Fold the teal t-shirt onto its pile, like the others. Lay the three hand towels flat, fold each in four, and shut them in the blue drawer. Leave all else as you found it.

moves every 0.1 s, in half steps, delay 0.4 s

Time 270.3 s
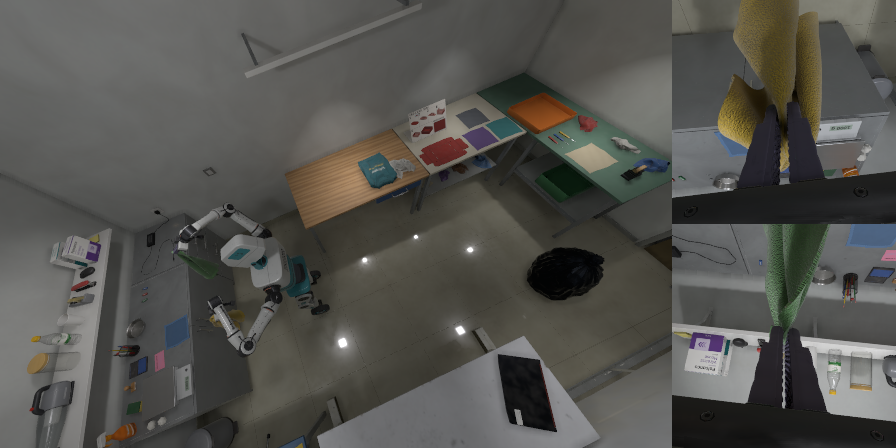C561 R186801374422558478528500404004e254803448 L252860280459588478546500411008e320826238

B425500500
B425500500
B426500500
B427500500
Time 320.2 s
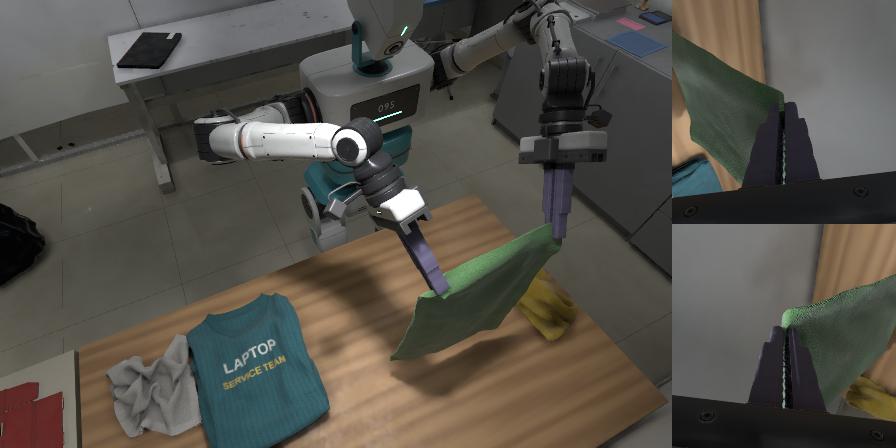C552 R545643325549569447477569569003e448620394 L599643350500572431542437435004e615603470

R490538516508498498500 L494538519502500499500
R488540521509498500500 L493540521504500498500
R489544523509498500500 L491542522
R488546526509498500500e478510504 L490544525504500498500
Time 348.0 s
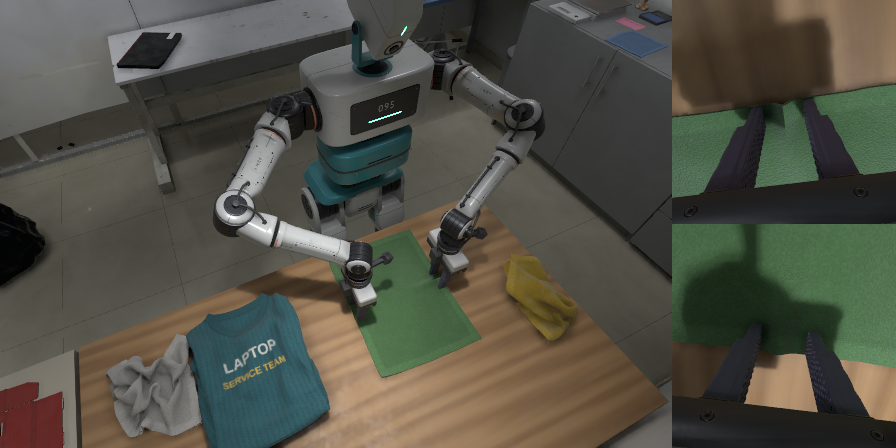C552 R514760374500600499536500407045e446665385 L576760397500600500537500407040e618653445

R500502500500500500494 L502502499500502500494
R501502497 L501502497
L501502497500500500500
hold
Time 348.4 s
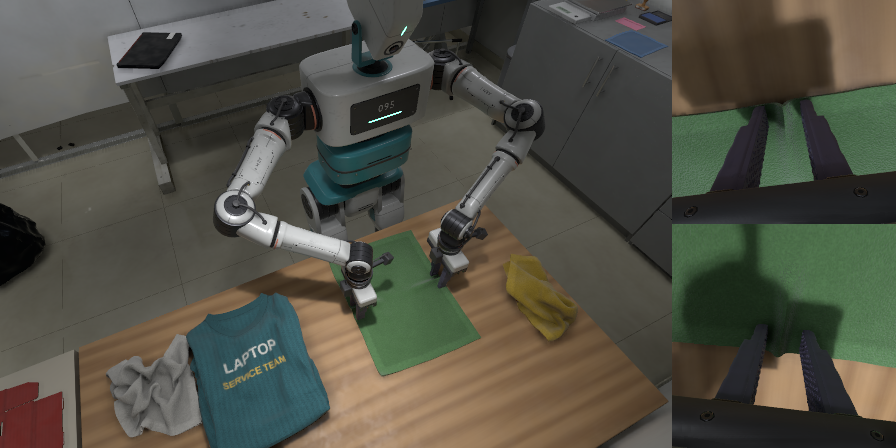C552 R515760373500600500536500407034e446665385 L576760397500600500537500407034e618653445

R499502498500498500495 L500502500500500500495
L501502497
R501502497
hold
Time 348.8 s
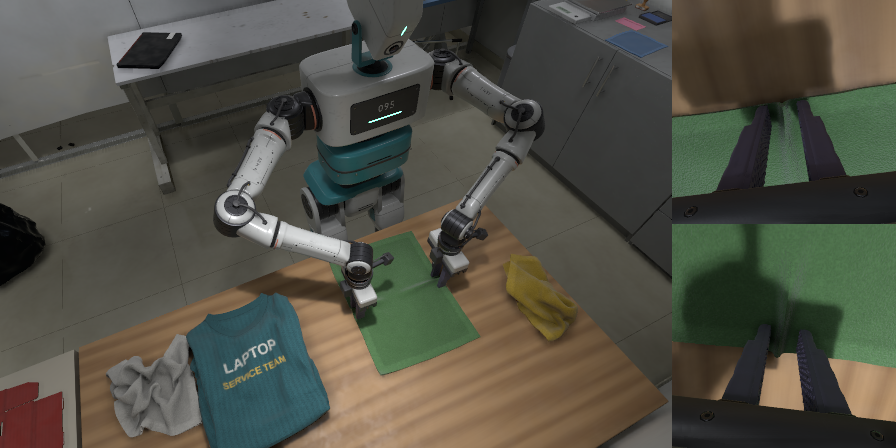C552 R515760373500600500536500407028e446665385 L576760397500600500536500407028e618654445

hold
R500502500500500500494 L500502500500500500494
hold
R501502497500500500494 L501502497500500500494
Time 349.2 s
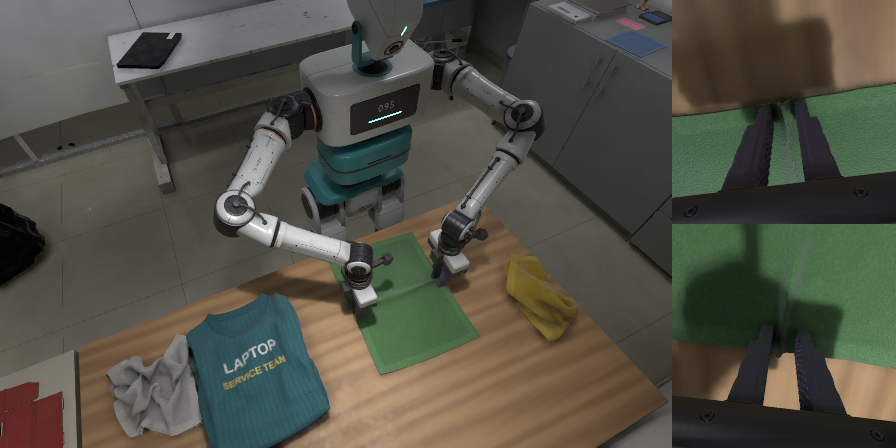C552 R515760373500600500537500407023e446665385 L576760397500600500536500407023e618654445

hold
R501502497
R501502497500502500494 L501502497500500500494
R501502497500502500494 L501502497500500500494
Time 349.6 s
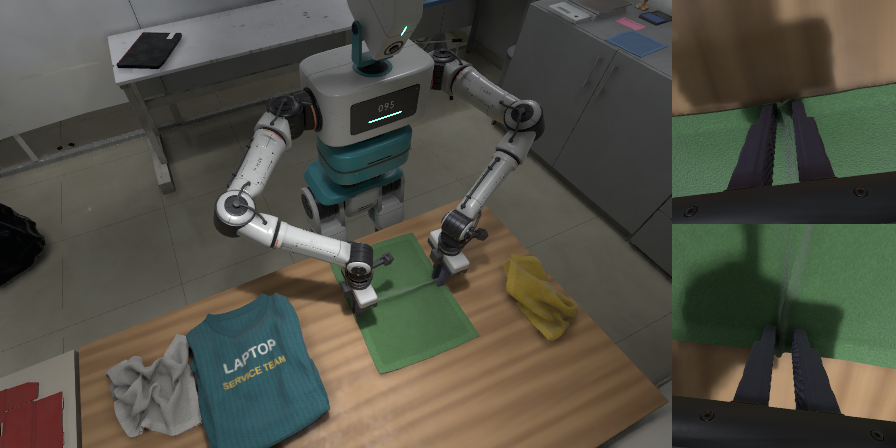C552 R515760373500600500537500407017e446665385 L576760397500600500536500407017e618654445

R501502497500500500500 L501502497
hold
hold
R500502500500500500490 L500502500500500500490
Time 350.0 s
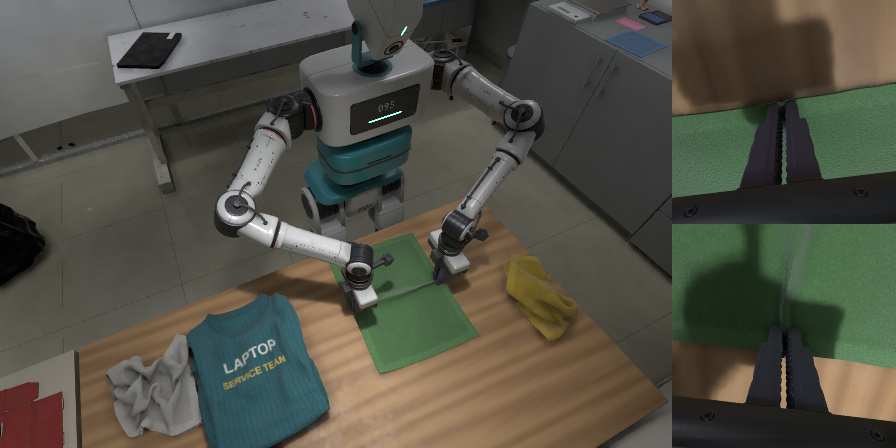C552 R515760372500600500536500407005e446665385 L576760396500600500536500407005e618654445

hold
hold
hold
hold
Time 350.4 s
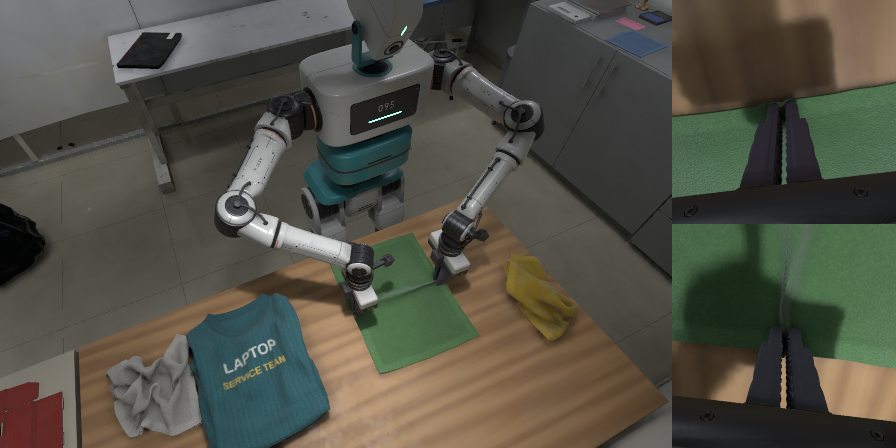C552 R515760372500600500536500407005e446665385 L576760396500600500536500407005e618654445

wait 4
R500488500499500498500 L499486503498498501500
R499472503500500496500 L499470503495498503500
R499460503499500494500 L499460503495500504500e514468511
R499454503499500494500 L499456503497500504500
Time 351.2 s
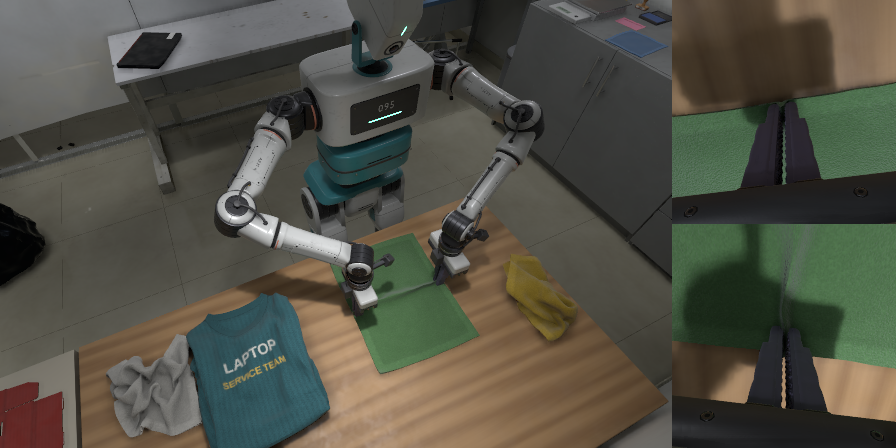C552 R515760372500600500536500407004e446665385 L576760396500600500536500407004e618654445

R499452503500500496500 L499454503497500504500
R499450503500500496500 L500450500495500504500
R500444500497502493500 L501442497493502503500
R500438500496504491500 L503436496490504503500
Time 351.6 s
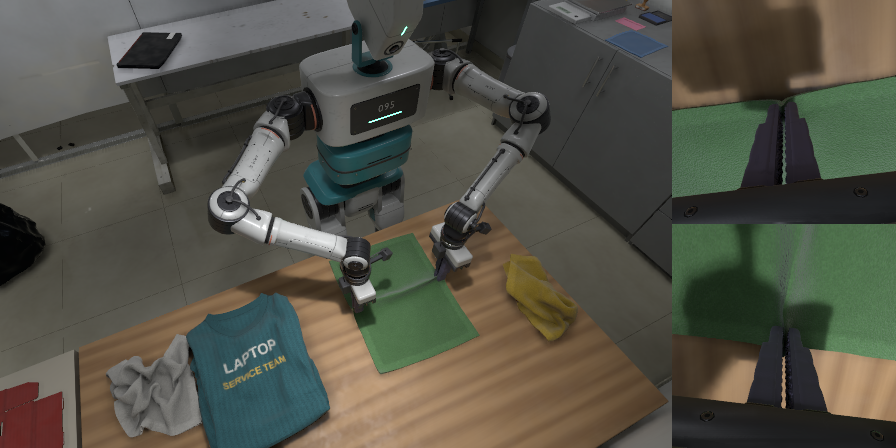C552 R515754373503600499536498407004e443663386 L576754397498600497536498407004e620650447

R500430500495504489500 L504430494488504503500e520458528
R500428500495504489500 L505428491489504505500e518460527
R500430500494506492500 L506432488491504504500e518468527
R500436500494506492500 L505436487489506505500e517474525
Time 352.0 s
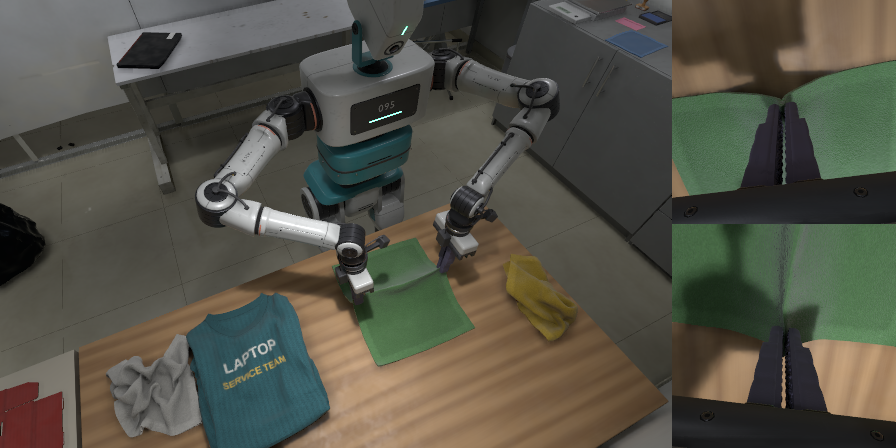C552 R515742373508600497535494407004e438659388 L576742397496600492536494407004e624643451

R496444502495510494500 L503444483489510505500
R492448502494516496500 L498448479490516507500
R489452501493520499500 L498452472493518508500
R485454501493520499500 L495452467493520508500
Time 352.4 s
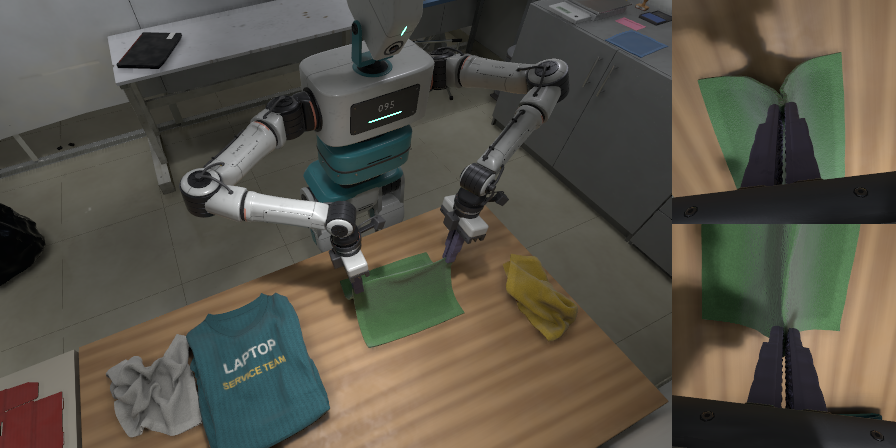C552 R515726373516598492531488406004e431654391 L577726394492598484533488406004e628635457

R483456502493518499500 L491456462491520509500
R481458502493520499500e486482511 L489460459490518507500
R482462504493520499500e487484511 L489464454490518507500
R482470504494520501500e493484508 L486470453490520507500
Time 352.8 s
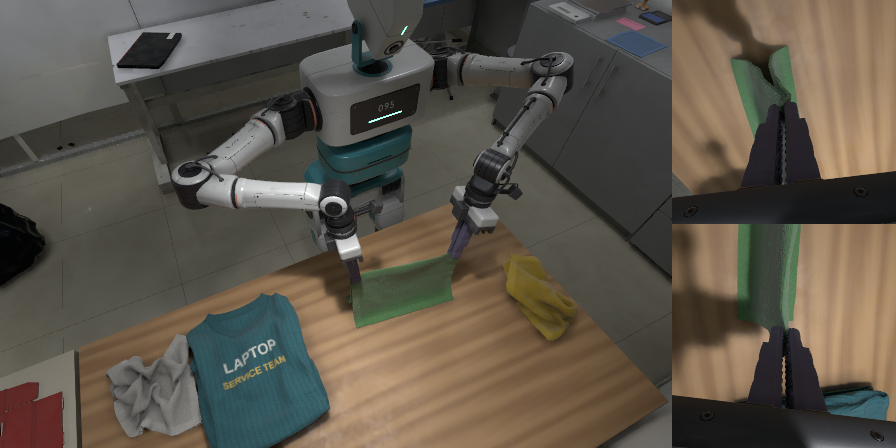C552 R513715373517597485519482403004e427650394 L577715389484597479523483404004e632632461

R485480505494518501500e494492505 L487478455491518509500
R487486506493520499500 L486486453490518507500
R492492506492524502500 L486492453489522501500
R495498507492530502500 L486498453488526494500
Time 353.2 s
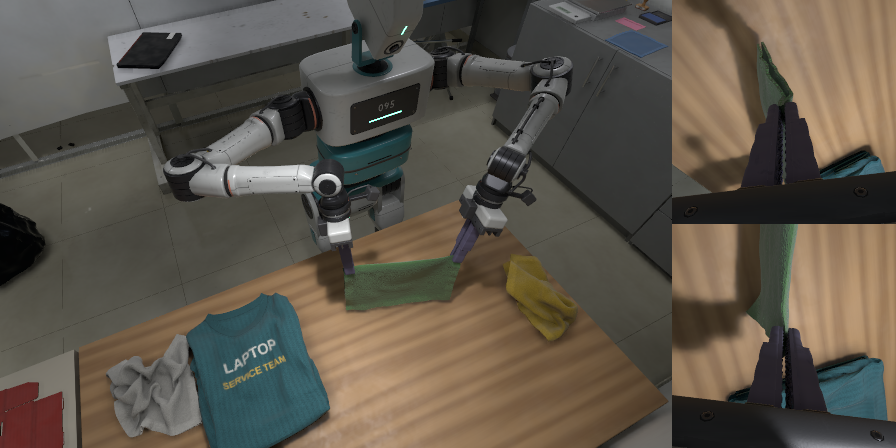C552 R509706374515596477505477403004e424647396 L574706380476594476510478403004e631634460

R495500509493532503500 L485500452488528493500
R497500508493530503500 L483502451487528491500e460508468
R500500509492530502500 L482502449487526491500
R501502511492532502500 L480500445487526491500
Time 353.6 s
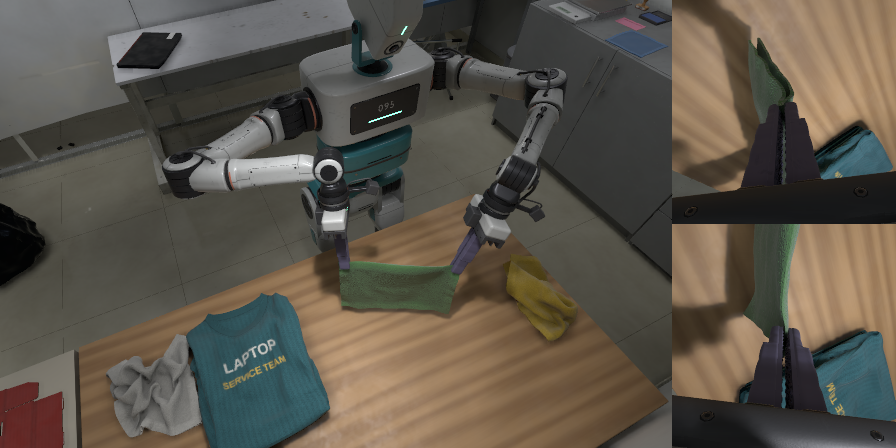C552 R506703376510595470489471405004e424646397 L571703370469592474495471404004e628638455

R502502513493532503500 L477502444487528491500
R504504513493532503500e549482478 L475504443487528491500
R507506514493532503500e552480479 L473504440487526491500
R506506513492530502500 L475504443488524493500
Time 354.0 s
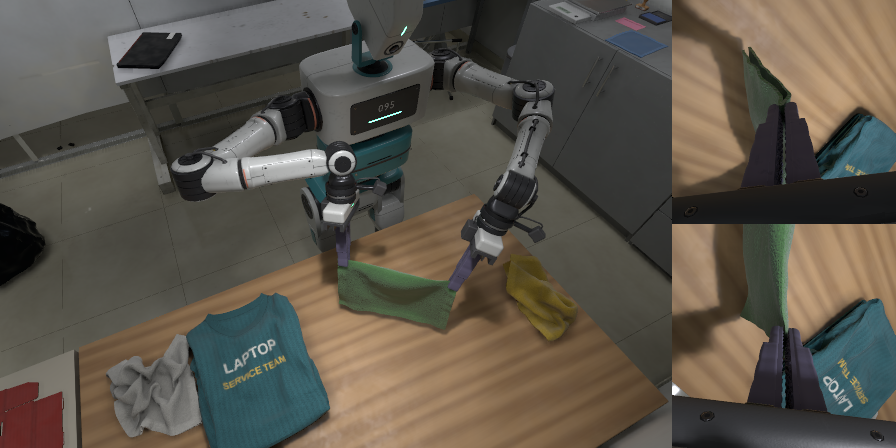C552 R506704378500593463468465412004e430644393 L568704359469591473474464410004e619641448

R504504509494518501500 L485502465491516495500
R502500504498506501500
hold
hold
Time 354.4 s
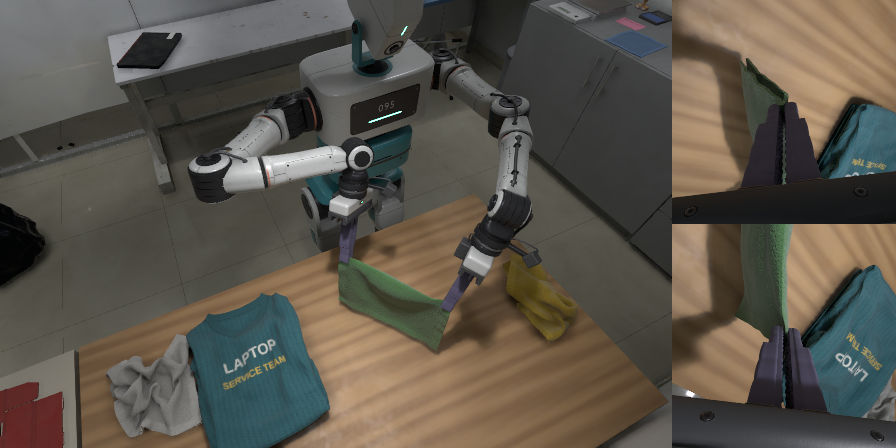C552 R507705380489591459449459424004e441640388 L562705346469591471454459421004e604646439

L501500497
hold
hold
hold
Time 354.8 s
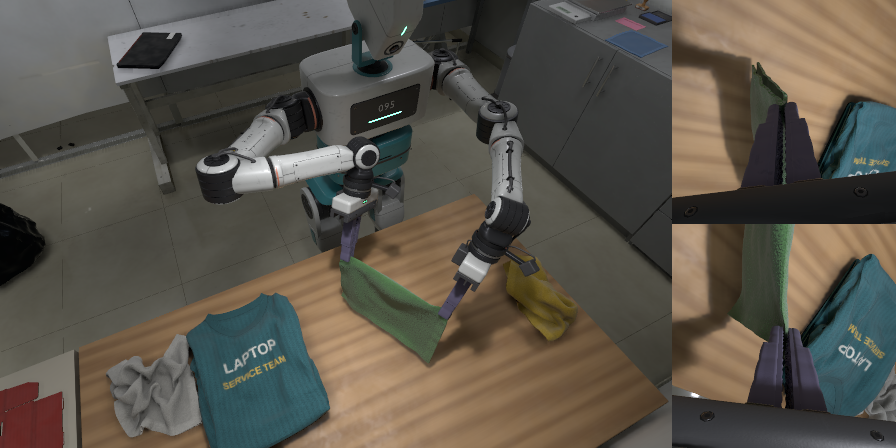C552 R507705381486590459445458428004e445639387 L561705343469590470449458425004e597648437

hold
hold
hold
hold
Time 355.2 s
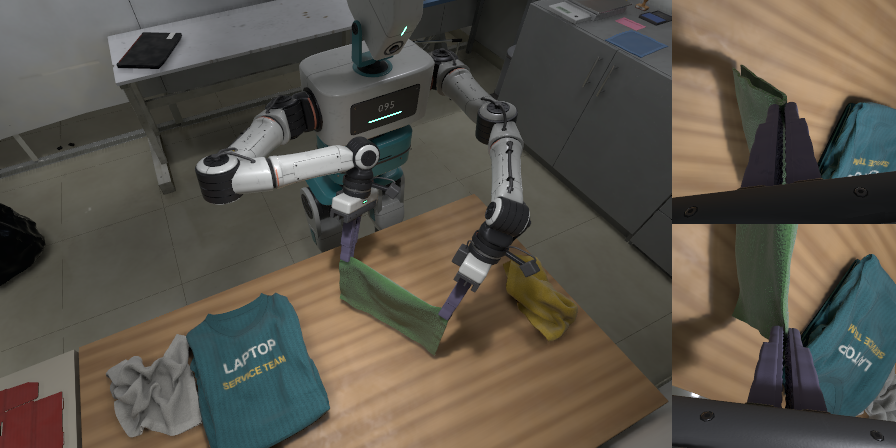C552 R507705381486590459445458427004e445639387 L561705343469590470450458425004e596648437

hold
hold
hold
hold
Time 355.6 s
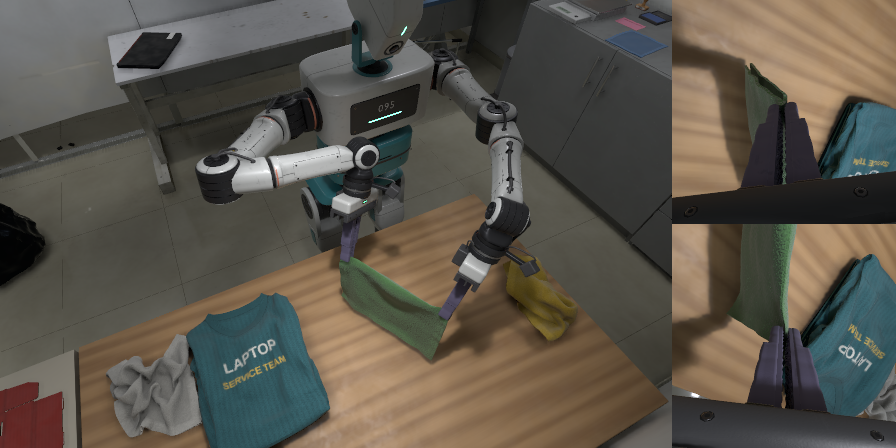C552 R507705381486590459445458427004e445639387 L561705343469590470450458425004e596648437

hold
hold
hold
hold
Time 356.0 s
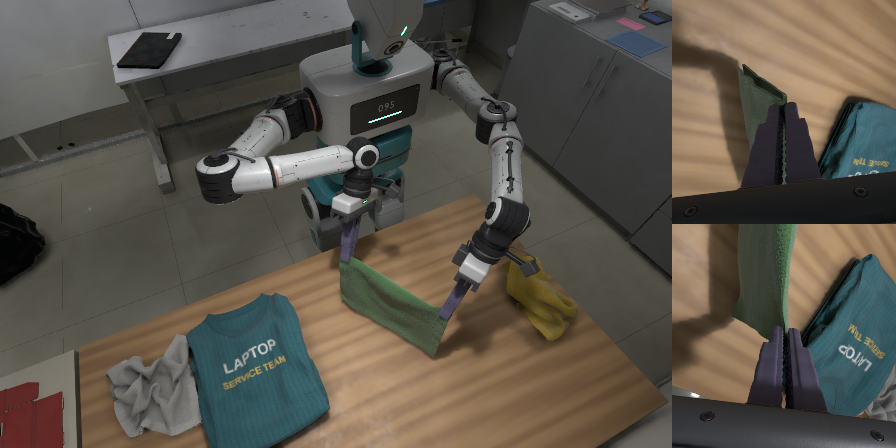C552 R507705381486590459445458427004e445639387 L561705343469590470450458425004e596648437

hold
hold
hold
hold
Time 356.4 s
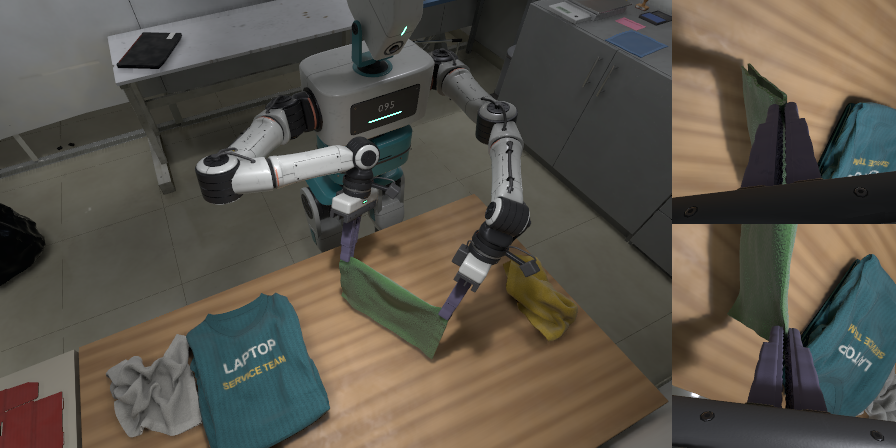C552 R507705381486590459445458427004e445639387 L561705343469590470450458425004e596648437

hold
hold
hold
hold
